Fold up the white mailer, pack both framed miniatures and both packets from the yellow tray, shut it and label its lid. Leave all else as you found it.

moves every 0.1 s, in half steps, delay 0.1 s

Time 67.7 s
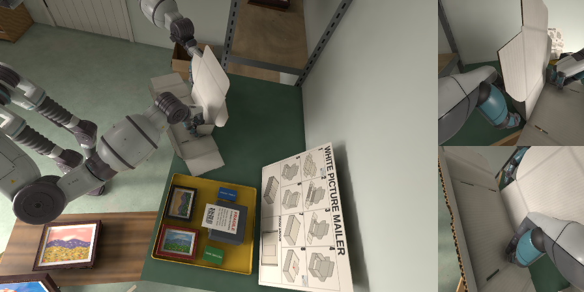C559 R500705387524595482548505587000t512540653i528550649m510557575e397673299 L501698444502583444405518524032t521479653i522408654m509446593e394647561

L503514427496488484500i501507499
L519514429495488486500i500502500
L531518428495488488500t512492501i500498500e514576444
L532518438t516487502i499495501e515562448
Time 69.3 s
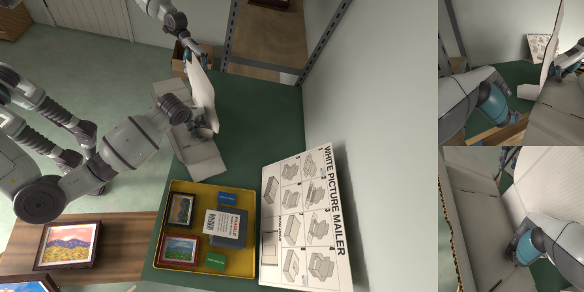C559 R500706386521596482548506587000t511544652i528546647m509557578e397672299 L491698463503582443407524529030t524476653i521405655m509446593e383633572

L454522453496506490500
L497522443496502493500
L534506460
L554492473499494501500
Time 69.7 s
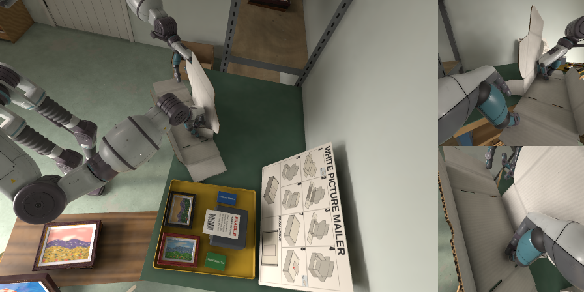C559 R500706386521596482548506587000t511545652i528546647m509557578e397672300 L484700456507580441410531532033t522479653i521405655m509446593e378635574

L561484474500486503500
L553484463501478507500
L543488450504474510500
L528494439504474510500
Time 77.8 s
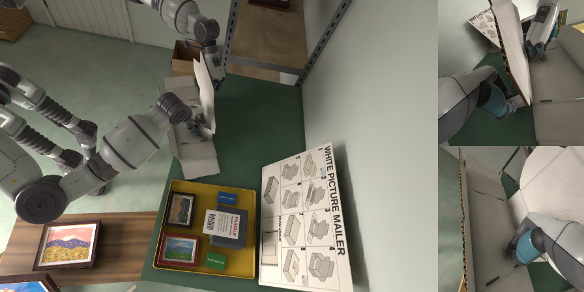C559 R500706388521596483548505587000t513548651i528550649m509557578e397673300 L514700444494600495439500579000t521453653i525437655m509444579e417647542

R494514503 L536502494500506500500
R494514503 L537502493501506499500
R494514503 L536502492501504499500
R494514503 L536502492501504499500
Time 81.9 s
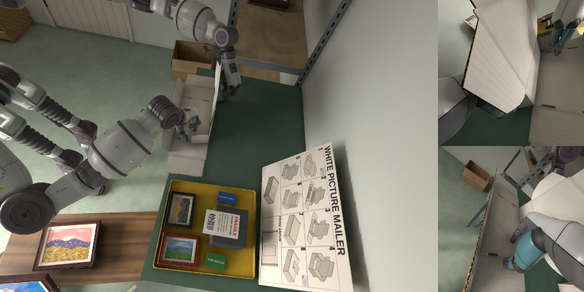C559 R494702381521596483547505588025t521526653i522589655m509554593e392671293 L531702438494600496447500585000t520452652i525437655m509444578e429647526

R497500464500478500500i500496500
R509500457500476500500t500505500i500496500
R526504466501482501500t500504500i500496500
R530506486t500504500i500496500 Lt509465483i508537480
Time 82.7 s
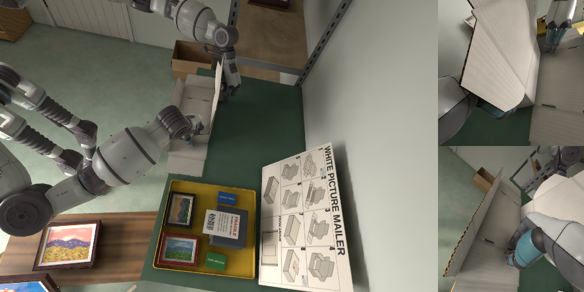C559 R498703376522597487535505594011t521536653i523580655m509554593e393668291 L531702439493600496447500585000t521453652i525437655m509444578e429647526

R501500510500504500500t500504500i501495500
R502502509500504500500t500499500i501495500
R502502509499504499500i500495500
R501502510500506500500i500495500
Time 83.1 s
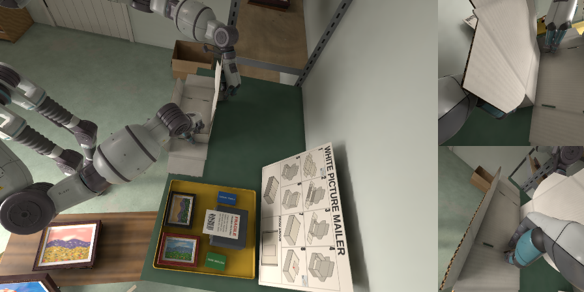C559 R499703377522596486537505593007t521538654i524574655m509555593e394669292 L531702438494600496447500585000t521453652i525437655m509444578e429647526

R501500510i500495500
R501500507500502500500i500495500
Ri500495500
Rt500504499i500498499
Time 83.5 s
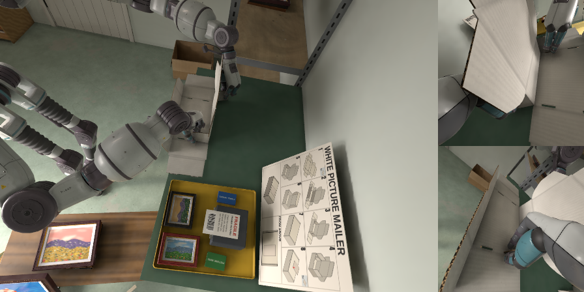C559 R499703379522596485540505592005t521536653i524568655m509555593e394669294 L531702438494600496447500585000t521453652i525437655m509444578e429647526

Rt501510498i501494497m500500498
Rt501515497i502490496m500499496
Rt501515496i502489496
Rm500500496
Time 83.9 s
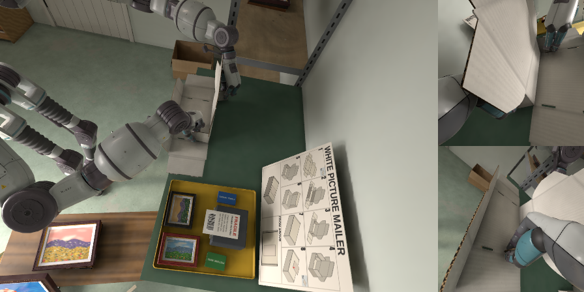C559 R499704379522596485539506592000t521541653i526560652m509555591e394669294 L531702438494600496447500585000t521453652i525437655m509444578e429647526

Rm500500496
Rm500500496
Rm500500496
R501500504501506499500 L501500499
R500500511501510499500m500500496 L503500497501502499500
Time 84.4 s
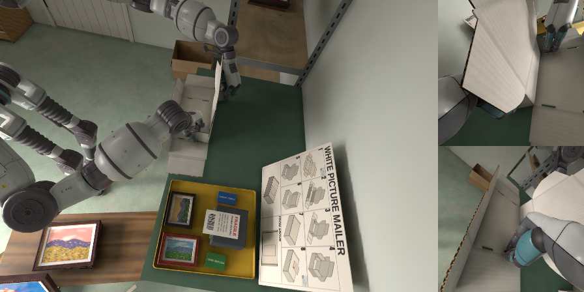C559 R499704379522596484540506592000t521542653i526560652m508557587e395669294 L531702438493600496447500585000t521453652i525437655m509444578e429647526

R498500515501514499500 L502500496501504499500
R498500515500514500500 L502502496499504499500t510464483i508536481
R498500515500514500500m500500496 L503502494499504499500
R499500517501512499500 L503502494500504500500
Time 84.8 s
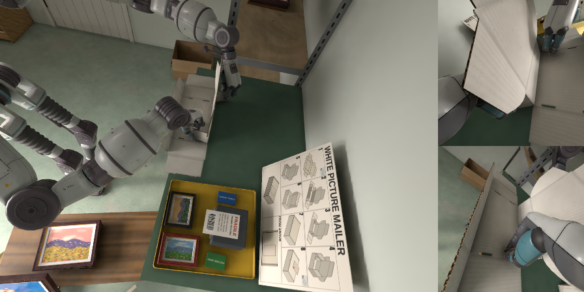C559 R499704382520596482548506587000t521542653i526560652m508557585e395671295 L531702438494600496449500586000t521453653i525438654m509444578e430647525

R500500511501508499500 L503502494501504499500
Rt502513496m500499498 L504502496501504499500
R500508500m500499498
R500518500
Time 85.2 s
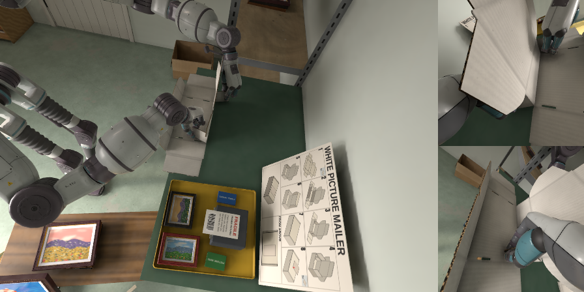C559 R498704384519596481552506585000t522542653i526560652m508558583e395672297 L532702437494600497452500588000t521453653i525438654m509444578e431647524

R500524500m500499498 L500502500
R501530499
R503534497m500498499
R502542496m500498499
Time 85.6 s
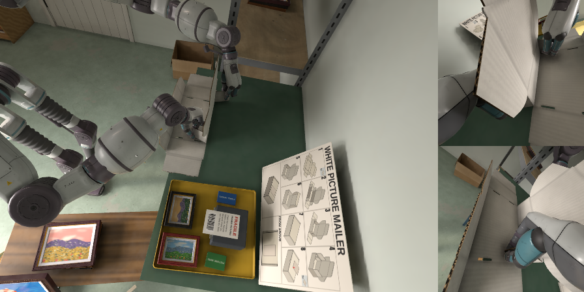C559 R498705384521596481552505585000t521541653i526559652m508558580e395673298 L531701437494600497452500588000t521453653i525438654m509444578e431647524

R502544496m500498499
Rm500498498
R500544494501500504500
R500544494
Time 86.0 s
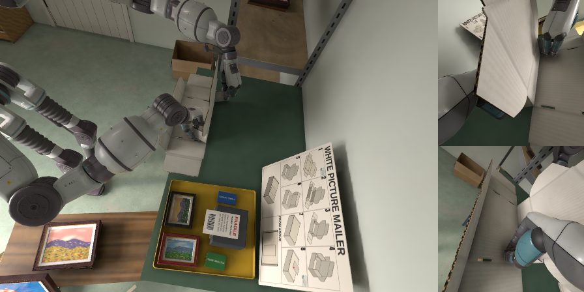C559 R499705384521596481553505585000t521540653i526558651m508557580e395673298 L531701437494600496452500588000t521453653i525438654m509444578e431647523

Lt509469487i506531485
L503506503497494500500t504486496i502513495
L501504507493484498500t500501500i500499500
L500502511490478498500
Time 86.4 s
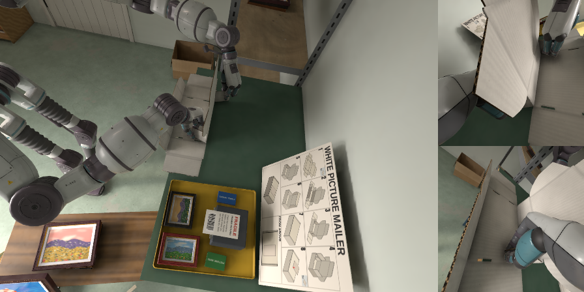C559 R499705384520596481553506585000t521540653i526558651m508557579e395673298 L531701437495600494448502585000t520454653i525436655m509444578e429648526

L500500511487476498500t501501500
L498498513487474501500i500501500
L497498514486472502500t501502500i500499501
L495500515486470505500t501506499i499495500m500501503
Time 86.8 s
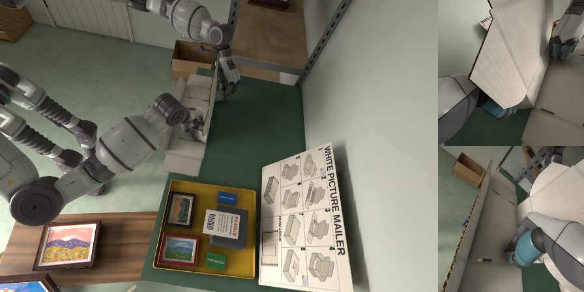C559 R499705384520596481553506585000t521540653i526557651m508557579e395673298 L530700439497599486435508576000t520456653i525434655m509444578e425650531

L495502515484470506500t501509500i498487500m500502508
L494502517485468508500t500510500i497480500m500502509e470500535
L492502515484468509500t500510501i498485499m500501509e470500535
L492504515485470508500t500511501i499490499m500500503
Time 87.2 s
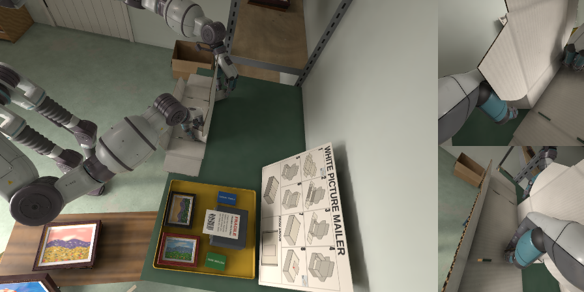C559 R499705384520596481553506585000t521540653i526557651m508557579e395673298 L527699443497596474418513556014t521467653i523418655m509446588e417651540

L490506512486474505500t500511500i499493499m500500503
L488504514487476504500t501514500i499491500m500500503
L487504512486478502500t501512500i499491500
L488504514486478502500t500505500m500499502
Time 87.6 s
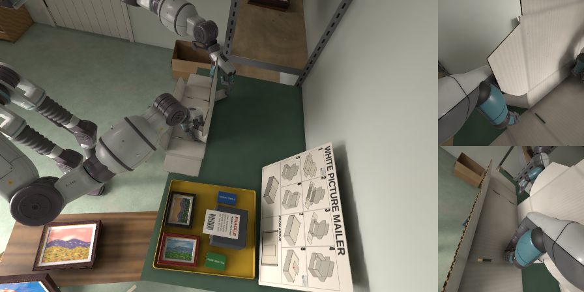C559 R499705384520596481553506585000t521540653i526557651m508557579e395673298 L525699445499594465410514541031t521480653i522409655m509446591e413652544

L487506512486478505500t500499500
L485506511487480504500t500497500
L484506509489484502500t500497500
L483508508490486501500t500497500
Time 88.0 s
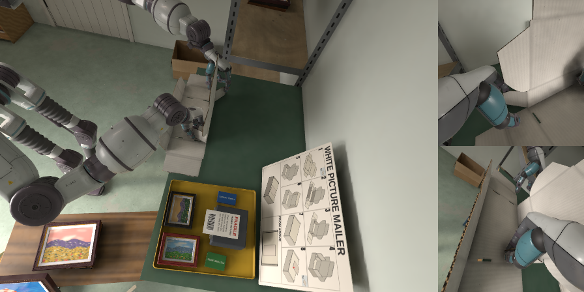C559 R499705384520596481553506585000t521540653i526557651m508557579e395673298 L520699447504589455404516525035t521481653i521405655m509446593e404654550

L481506509491486502500t500498500
L478506509493490501500i500501500
L477506507493496501500
L474506510491502502500
